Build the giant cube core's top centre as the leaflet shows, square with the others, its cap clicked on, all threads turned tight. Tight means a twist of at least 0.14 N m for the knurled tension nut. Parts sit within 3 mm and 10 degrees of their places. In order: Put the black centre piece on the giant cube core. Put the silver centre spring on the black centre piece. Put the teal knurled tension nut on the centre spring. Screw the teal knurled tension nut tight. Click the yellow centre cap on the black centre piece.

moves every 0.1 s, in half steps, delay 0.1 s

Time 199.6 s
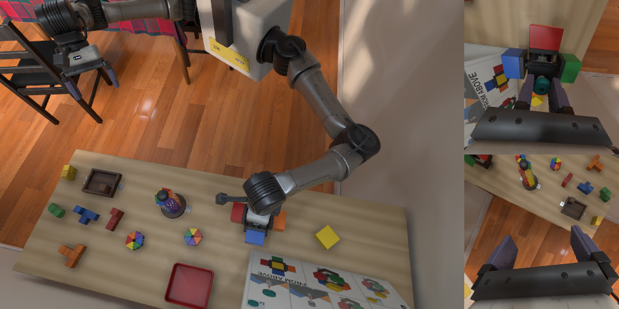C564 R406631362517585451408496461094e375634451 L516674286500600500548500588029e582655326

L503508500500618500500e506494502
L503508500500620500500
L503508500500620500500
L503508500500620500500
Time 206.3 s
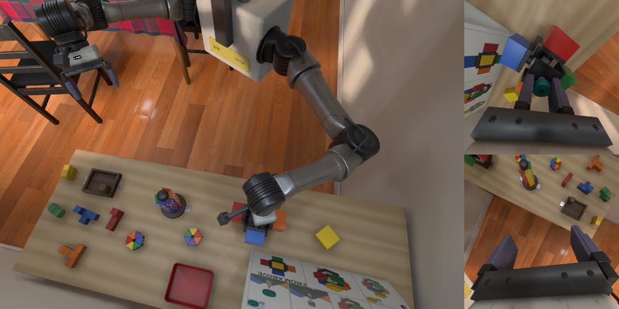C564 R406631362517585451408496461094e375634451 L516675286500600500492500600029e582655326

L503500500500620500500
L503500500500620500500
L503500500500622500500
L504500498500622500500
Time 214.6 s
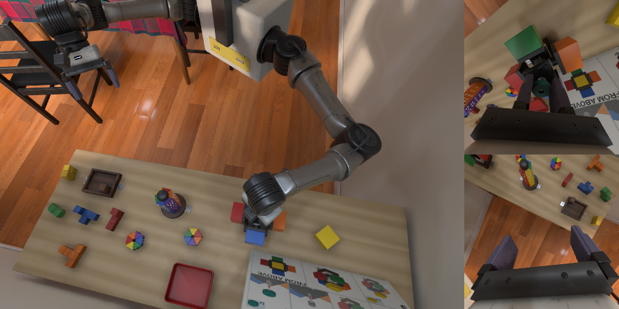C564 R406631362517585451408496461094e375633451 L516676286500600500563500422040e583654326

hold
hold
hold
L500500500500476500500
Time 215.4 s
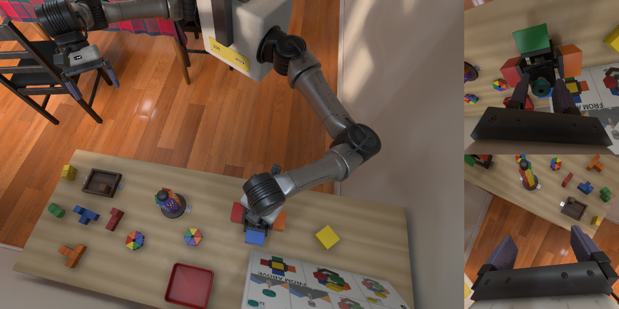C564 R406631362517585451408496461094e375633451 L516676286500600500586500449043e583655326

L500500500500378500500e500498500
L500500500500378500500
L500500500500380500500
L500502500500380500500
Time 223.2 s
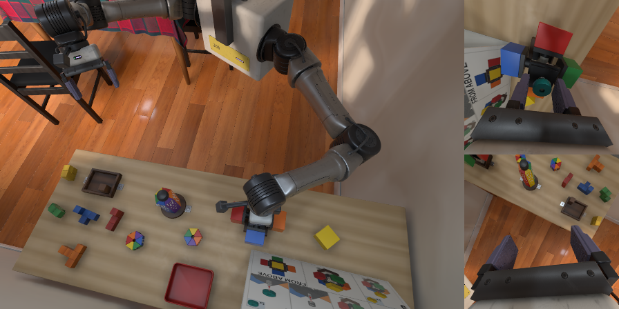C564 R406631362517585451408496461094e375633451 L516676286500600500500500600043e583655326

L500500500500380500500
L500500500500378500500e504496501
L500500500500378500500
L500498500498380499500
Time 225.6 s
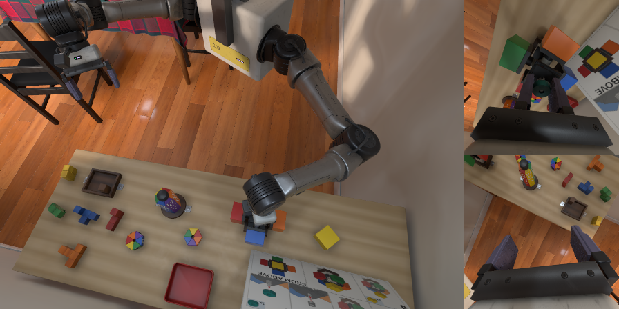C564 R406631362517585451408496461094e375633451 L516676286500600500516500401029e583656326

L498500499500600500500
L500500500500614500500
L500500500500620500500
L499500502501622498500
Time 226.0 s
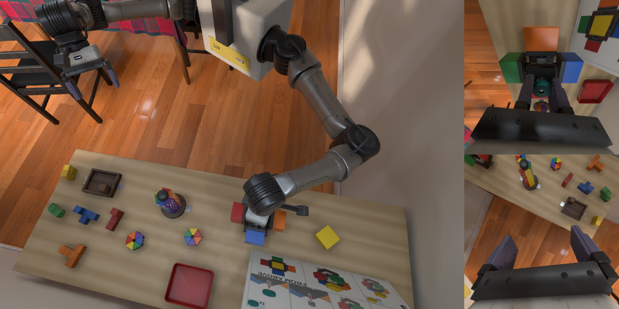C564 R406631362517585451408496461094e375633451 L516676286500600499452499412029e583656326

L499500502501622498500
L500500503500622500500e504492501
L500500503500622500500
L500500503501624498500
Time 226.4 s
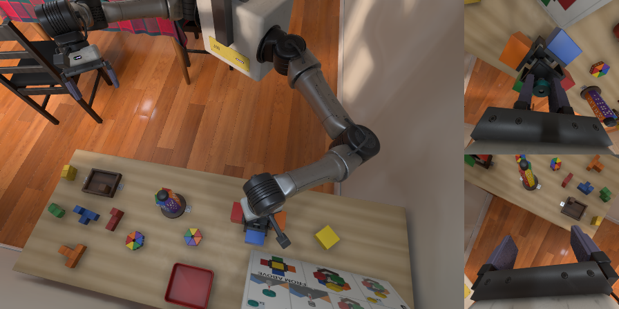C564 R406631361517585451408496461094e375634451 L516676285499600499400499493029e583655326

L502500501501622498500
L503500502500620500500
L503500502500608500500
L503500500500590500500
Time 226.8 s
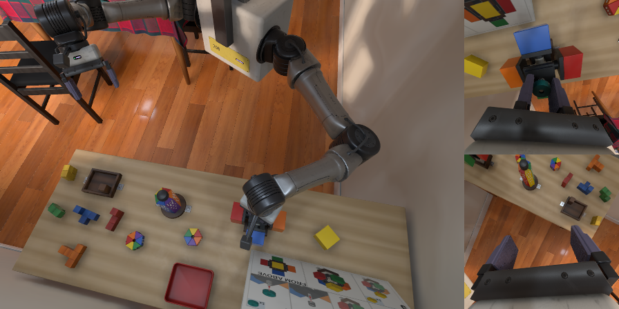C564 R406630362517585451408496461094e375633451 L516676286499600500424500565030e583655326

L501500498500556500500
hold
hold
hold
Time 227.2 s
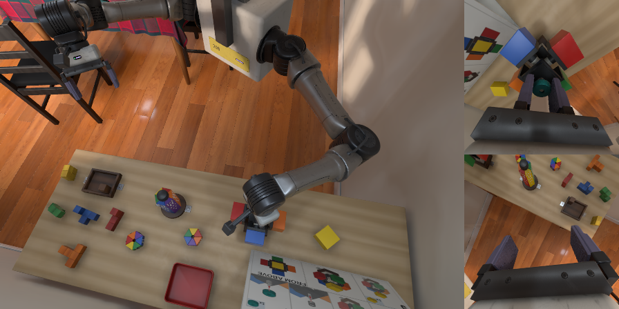C564 R406631362517585451408496461094e375633451 L516676286500600500457500590029e583655326

L503500500500502500514
hold
hold
hold
hold
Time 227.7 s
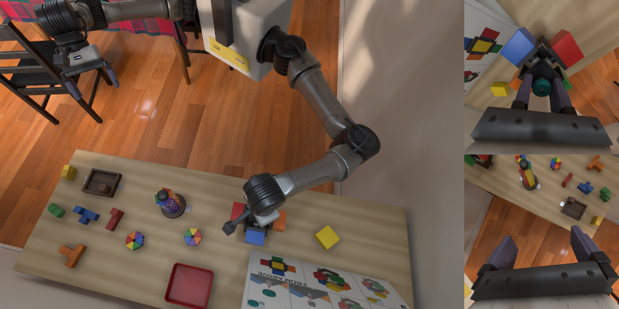C564 R406631362517585451408496461094e375633451 L516676286500600500458500591042e583655326

hold
hold
hold
hold
L500486500
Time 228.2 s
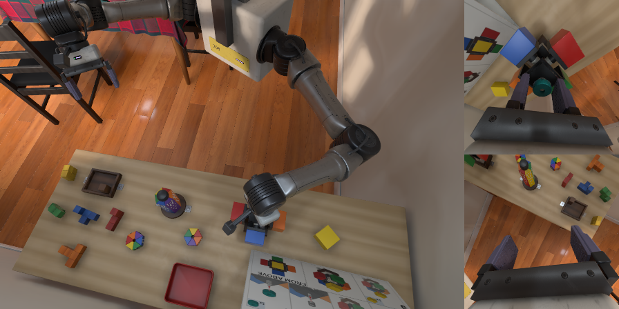C564 R406631362517585451408496461094e375633451 L516676286499600500458500591043e583655326

L503470500500498500500
L510456497498492503500
L519454494495482506500
L533468489492468511500
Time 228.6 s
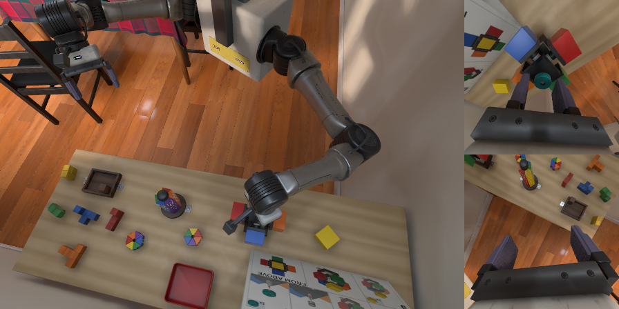C564 R406631362517585451408496461094e375633451 L517671285499600499456500590043e583654326

L545486486489456515532
L559496483485446517500
L566498481482440519500
L570498479477436518500
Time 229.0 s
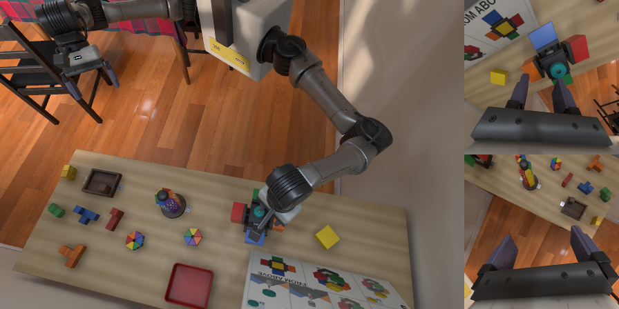C564 R406631362517585451408496461094e375633451 L526666283490599490431501572048e592653330

L571498477477436515500
L572498476475436511500
L572498476473436510500
L574498477471436506500
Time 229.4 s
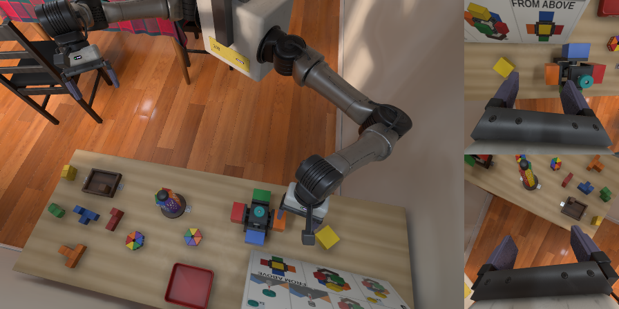C564 R406631362517585451408496461094e375633451 L541666278489594468405501532075e606651340

L577500479472436502500
L577508479472436497500
L571522480474440496500
L565552482477446494500
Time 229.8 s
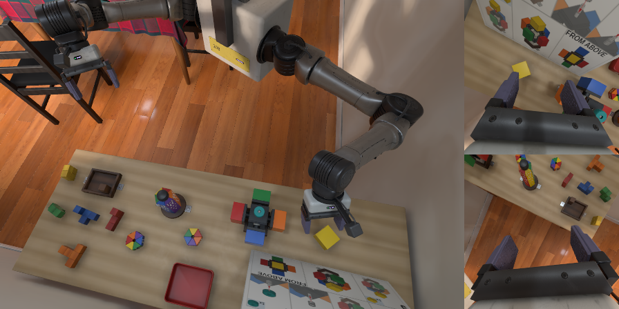C564 R406631362517585451408496461094e375633451 L557666273508585448401500485075e614649347

L555578488482454494500
L543596492486464495500
L535600493489472495500
L524592495494480495500
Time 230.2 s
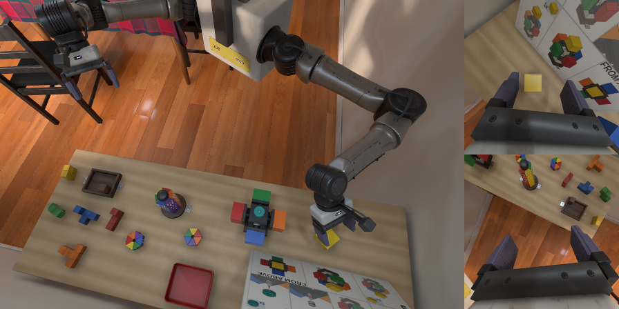C564 R406631362517585451408496461094e375633451 L570684270532575443413500451075e617649350

L514576498495488496500
L507552500
L502532501
L500514500
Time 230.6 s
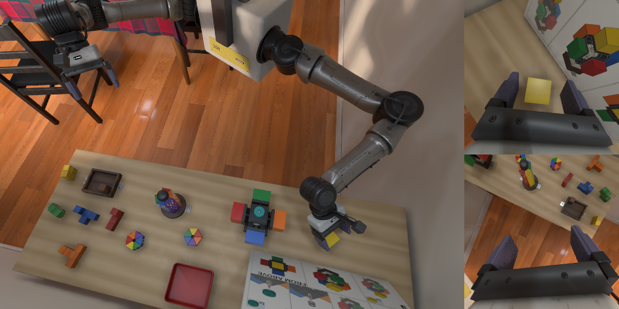C564 R406631362517585451408496461094e375633451 L573697270538573443417500444075e616651349

hold
hold
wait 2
L498510499
L497524500502500501500
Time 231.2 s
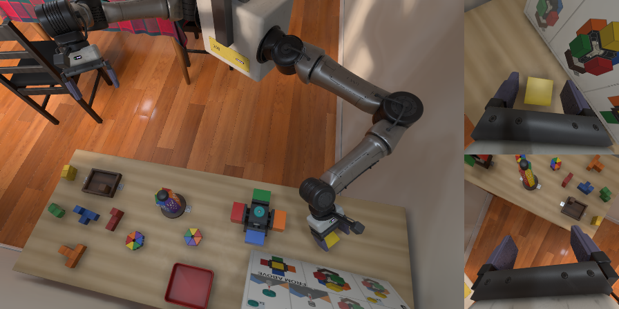C564 R406631362517585451408496461094e375633451 L573699270538573443417500444075e616651349

L497540500
L500546500500500500470
L500540500
L500526500
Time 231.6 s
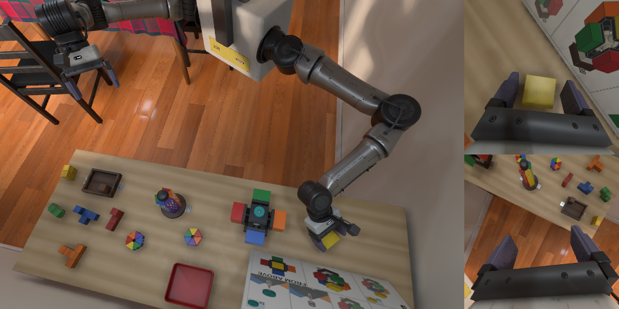C564 R406631362517585451408496461094e375633451 L573708269538573444417500444075e614652347

L500512500
hold
hold
hold
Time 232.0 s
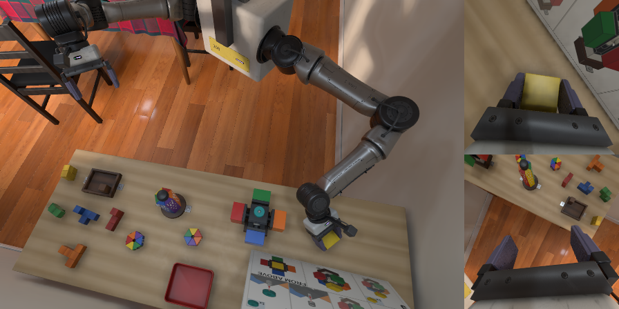C564 R406631362517585451408496461094e375633451 L573710269538573444417500444054e614653347

hold
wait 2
L500484500
L497466500500502500500
L489438502500506500500
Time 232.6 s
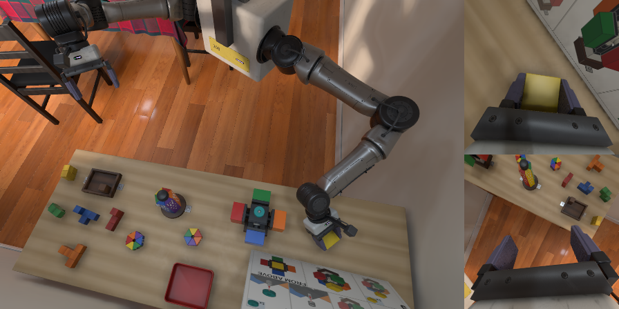C564 R406631362517585451408496461094e375633451 L573709270538573443417500444054e614653347

L476416505500510500500
L461402509500514500500
L447404511500520500500
L436408513500526500500
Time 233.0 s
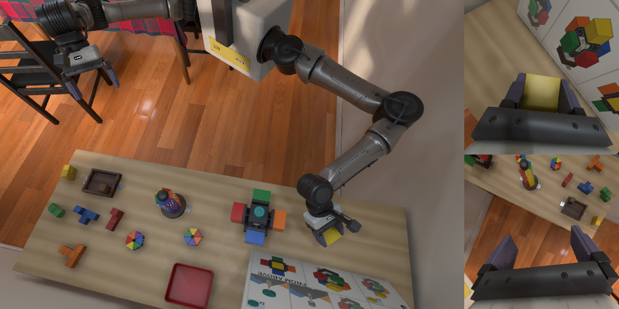C564 R406631362517585451408496461094e375633451 L568692271534573441413500450054e616650349

L428412514500528500500
L424418517500530500500
L418424517500532500500
L413438518500534500500e468504469
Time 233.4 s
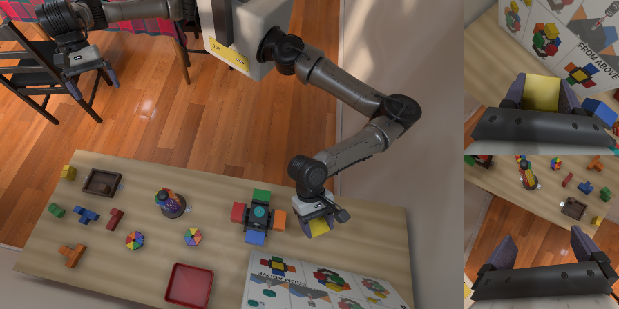C564 R406631362517585451408496461094e375633451 L553674274521573435405500469054e613651346

Re500496500 L407454519500536500500e463500469
L409474520500536500500
L412490523500536500500
L422500520500532500500
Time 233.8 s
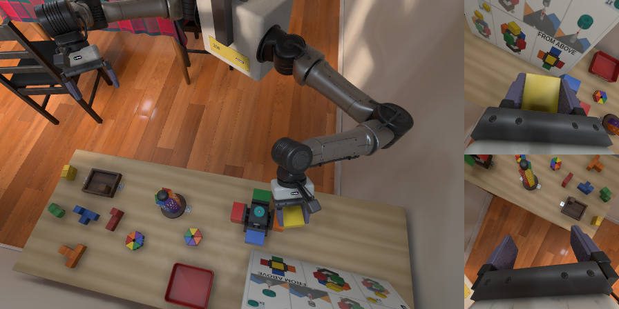C564 R406631362517585451408496461094e375633451 L534663278504573432400500494054e605652339

L432502515500526500500
L446502513502522501500
L459504510500518503500
L473510507499512502500
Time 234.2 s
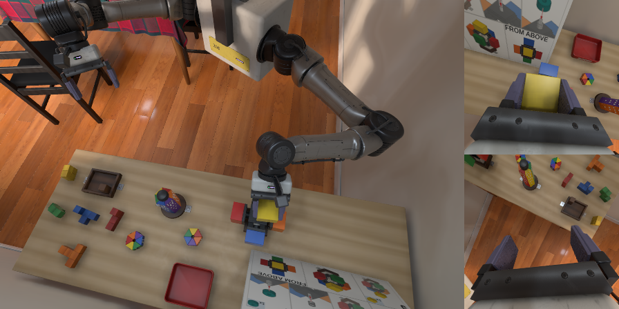C564 R406631362517585451408496461094e375633451 L519663282491574433401500514054e599653334

L484514505500506500500
L493512503
L500508500
hold
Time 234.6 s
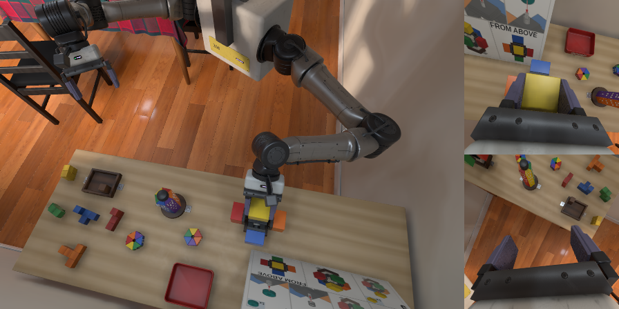C564 R406631362517585451408496461094e375633451 L515666283486573434402500520054e598654334

hold
L500500500
hold
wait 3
L500504500
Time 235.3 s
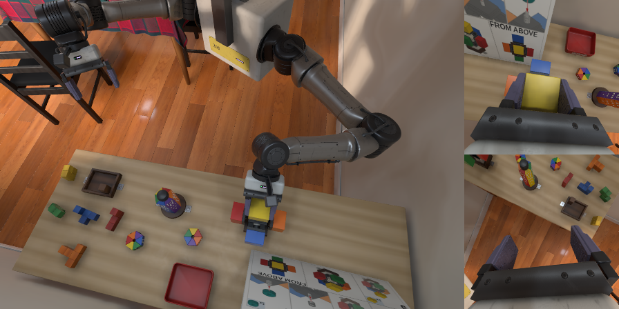C564 R406631362517585451408496461094e375633451 L515666283486573434402500520054e598654334

L500508500
L500516500
L500522500
L500526500
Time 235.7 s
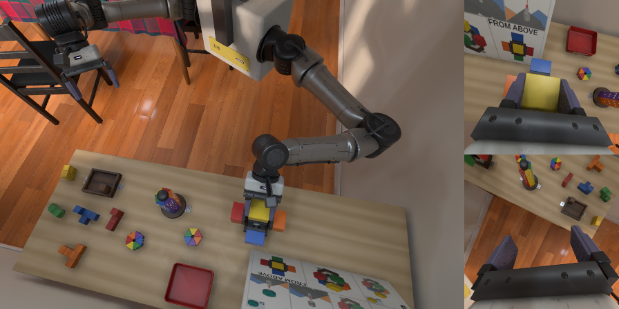C564 R406631362517585451408496461094e375633451 L515669283486574434402500520054e598654334

L500526500
L500528500
L500526500
L500524500
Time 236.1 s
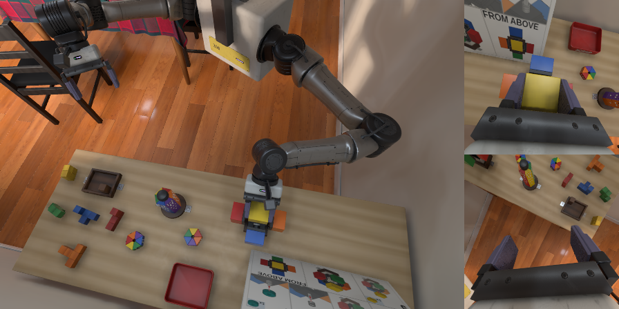C564 R406631362517585451408496461094e375633451 L515674283486573434402500520054e599655335

L500520500
L499524502
L499526502
hold
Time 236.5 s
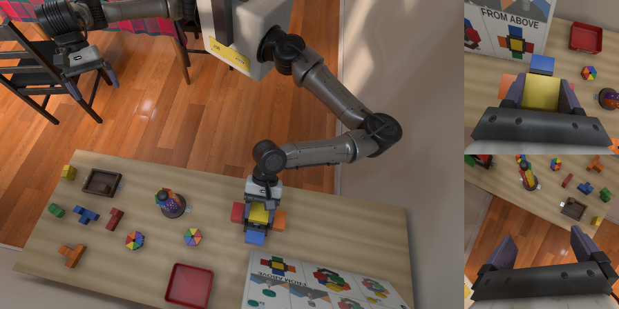C564 R406631361517585450408496461094e375633451 L515675283486573433402500520054e600656335

hold
L499518502
L499510502
L499502502
L499496502
L500494500
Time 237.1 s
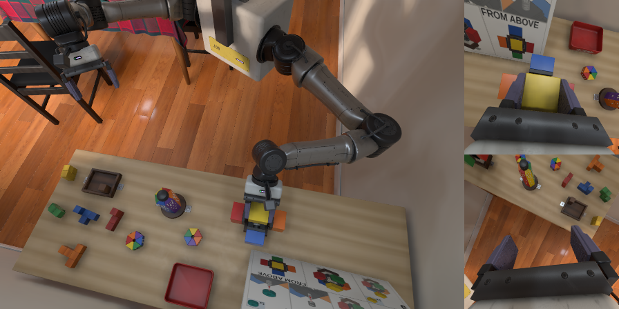C564 R406631362517585451408496461094e375633451 L515675283486573433402500520054e599656335

hold
hold
L501500498
hold
L500500500
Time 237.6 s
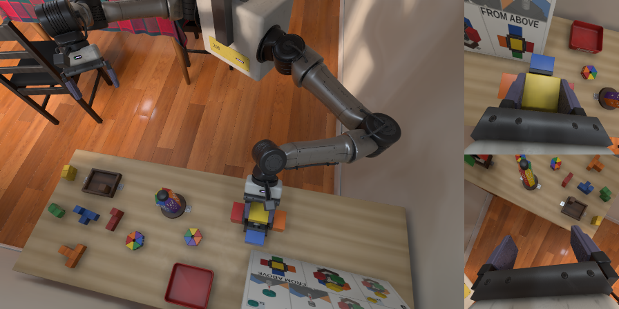C564 R406631362517585451408496461094e375633451 L515675283486573434402500520054e599656335

hold
L500500500500500500522
hold
L500500500
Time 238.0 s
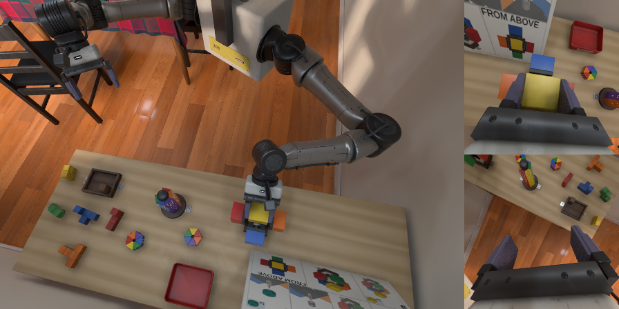C564 R406631362517585451408496461094e375633451 L515675283486573434402500520054e599656335

hold
hold
hold
hold
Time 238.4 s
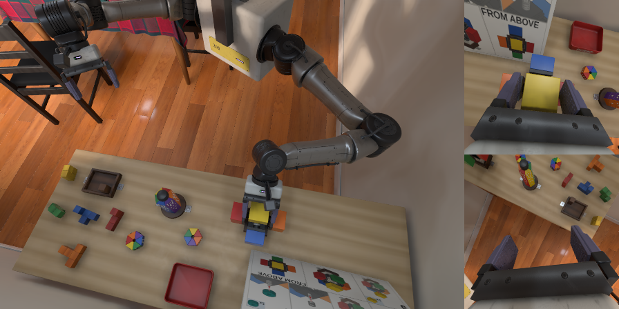C564 R406631362517585451408496461094e375633451 L515675283486573434402500520074e599656335

L500488500
L500472500
L501448506
L502428514
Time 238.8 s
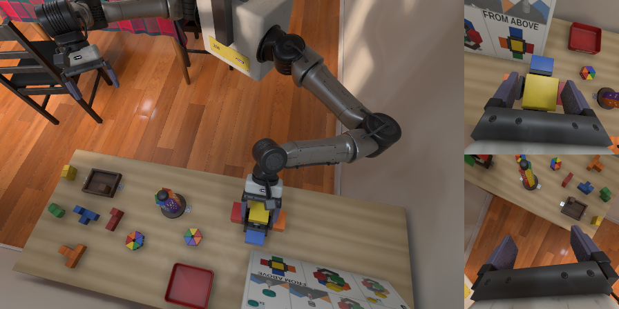C564 R406631362517585451408496461094e375633451 L515672283486573434402500520076e599655335

L506422529
L512432545
L511452553
L511472550
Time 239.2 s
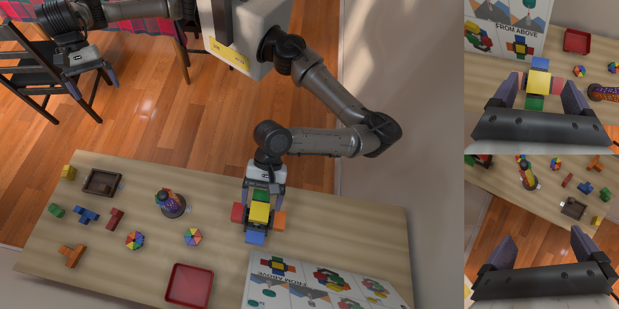C564 R406631362517585451408496461094e375633451 L517657289486573434402500520076e598653334

L509486536
L505496524
L502500511
hold
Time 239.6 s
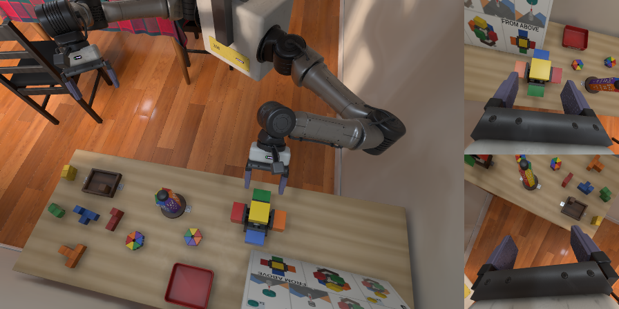C564 R406631362517585451408496461094e375633451 L518653297486573433402500520076e600651335

hold
hold
hold
hold
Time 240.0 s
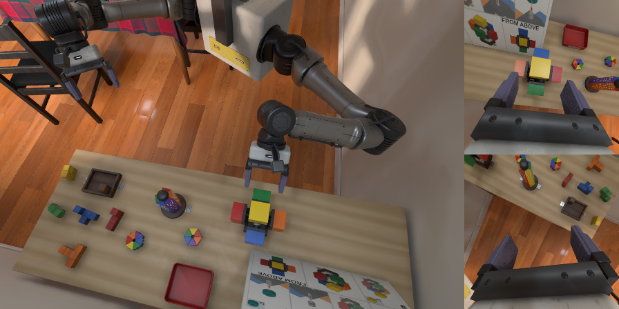C564 R406631362517585451408496461094e375633451 L518653297486573434402500520076e600651335

hold
hold
hold
hold
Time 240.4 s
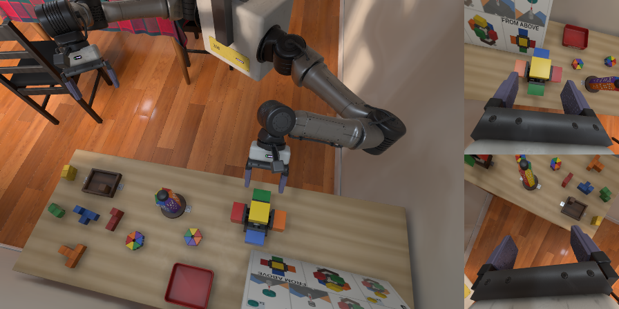C564 R406631362517585451408496461094e375633451 L518653297486573434402500520076e600651335

done
